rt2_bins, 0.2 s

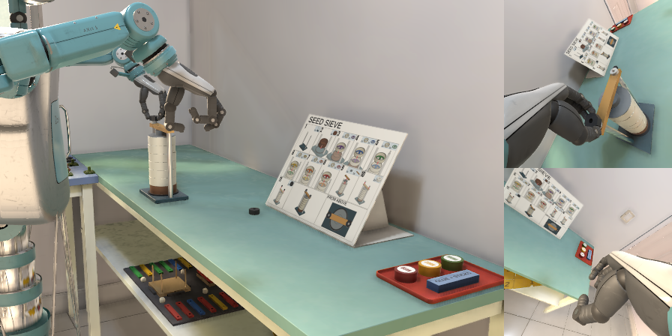R 411 -401 1099, 0 0 -100, 100 0 0, 21, tips 16 21 106, 17 72 107, 6 44 74. L 406 493 1023, 0 0 -100, -93 37 0, 24, tips 16 -27 124, 24 -66 126, 6 -67 125. Base. Camera 251 -1492 1273, 24 95 -21, 97 -24 0

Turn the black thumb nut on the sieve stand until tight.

0 128 128 128 128 128 128 197 128 128 128 128 128 128 128 128 128 128 128 128 129 128 51 229 128 128 128 128 128 128 128 128 128 128 128 128
